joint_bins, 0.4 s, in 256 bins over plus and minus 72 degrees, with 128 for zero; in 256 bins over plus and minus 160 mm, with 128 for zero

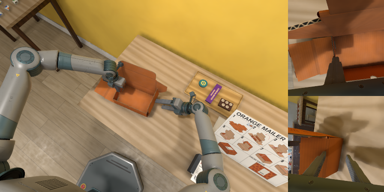R joints 61 42 -75 70 126 -61 6, 676 -166 66, -1 81 -59, 0 -59 -81, 66. L joints 95 22 -119 86 98 -64 62, 653 119 76, 0 0 -100, 1 -100 0, 0. Torso joints 746. Base. Camera 347 -247 1042, 32 19 -93, 42 -91 -4

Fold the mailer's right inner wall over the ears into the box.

134 125 123 136 124 135 140 133 128 128 128 128 128 128 128 1 128 128 128 128
